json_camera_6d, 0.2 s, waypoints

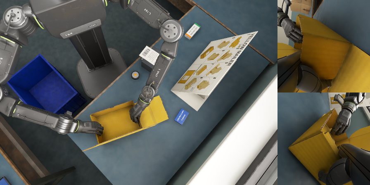R -228 203 983, 11 57 82, 96 -26 5, 10, tips 12 37 101, 17 59 105, 3 60 105, -10 61 102, -23 60 92. L -8 144 1023, 17 74 65, 93 -34 13, 0, tips 13 -33 104, 18 -42 105, 7 -42 104, -10 -43 101, -23 -42 91. Base. Camera 1045, 1 -26 -96
{"right": {"position": [-0.228, 0.203, 0.983], "rotation": [-0.241, -0.783, 0.573, 0.965, -0.259, 0.053], "gripper": 0.010, "thumb": [0.012, 0.037, 0.101], "index": [0.017, 0.059, 0.105], "middle": [0.003, 0.060, 0.105], "ring": [-0.010, 0.061, 0.102], "little": [-0.023, 0.060, 0.092]}, "left": {"position": [-0.008, 0.144, 1.023], "rotation": [-0.319, -0.586, 0.745, 0.932, -0.336, 0.135], "gripper": 0.000, "thumb": [0.013, -0.033, 0.104], "index": [0.018, -0.042, 0.105], "middle": [0.007, -0.042, 0.104], "ring": [-0.010, -0.043, 0.101], "little": [-0.023, -0.042, 0.091]}, "base": [0.000, 0.000, 0.000]}

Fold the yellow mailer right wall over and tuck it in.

{"right": {"position": [-0.227, 0.203, 0.983], "rotation": [-0.238, -0.784, 0.573, 0.965, -0.257, 0.049], "gripper": 0.000, "thumb": [0.019, 0.067, 0.081], "index": [0.017, 0.038, 0.097], "middle": [0.004, 0.048, 0.100], "ring": [-0.010, 0.052, 0.100], "little": [-0.023, 0.056, 0.091]}, "left": {"position": [-0.007, 0.145, 1.028], "rotation": [-0.325, -0.576, 0.750, 0.930, -0.339, 0.143], "gripper": 0.000, "thumb": [0.024, -0.072, 0.076], "index": [0.015, -0.022, 0.095], "middle": [0.004, -0.034, 0.099], "ring": [-0.010, -0.039, 0.100], "little": [-0.025, -0.038, 0.090]}, "base": [0.000, 0.000, 0.000]}
